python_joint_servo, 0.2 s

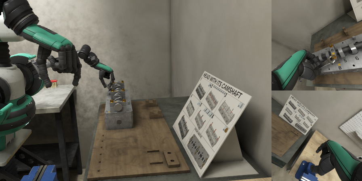R joints 117 88 -52 120 -81 106 -147, 348 -347 1215, 0 0 -100, 100 1 0, 30, tips 15 16 125, 15 78 126, 6 44 74, -10 40 66, -22 39 59. L joints 123 106 -97 131 66 -81 44, 404 434 1014, -1 6 -100, -93 -36 -2, 8, tips 14 -35 124, 23 -58 125, 7 -58 124, -10 -43 56, -22 -42 51. Torso joints 222. Base. Camera 492 -945 1341, 5 97 -26, 100 -6 -5
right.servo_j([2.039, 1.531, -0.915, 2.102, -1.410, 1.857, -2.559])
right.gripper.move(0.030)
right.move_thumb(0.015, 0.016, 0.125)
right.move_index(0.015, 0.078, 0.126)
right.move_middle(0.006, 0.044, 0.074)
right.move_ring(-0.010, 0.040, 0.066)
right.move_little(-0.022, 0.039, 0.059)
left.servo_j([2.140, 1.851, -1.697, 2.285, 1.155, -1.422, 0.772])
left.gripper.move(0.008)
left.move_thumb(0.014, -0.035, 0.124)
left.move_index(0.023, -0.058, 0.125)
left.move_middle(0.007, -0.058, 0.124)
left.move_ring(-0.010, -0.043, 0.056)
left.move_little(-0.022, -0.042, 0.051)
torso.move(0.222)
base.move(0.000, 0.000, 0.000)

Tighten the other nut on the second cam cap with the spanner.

right.move_little(-0.021, 0.039, 0.060)
left.servo_j([2.139, 1.844, -1.697, 2.275, 1.167, -1.408, 0.746])
left.gripper.move(0.000)
left.move_thumb(0.017, -0.058, 0.115)
left.move_index(0.021, -0.048, 0.121)
left.move_middle(0.006, -0.049, 0.120)
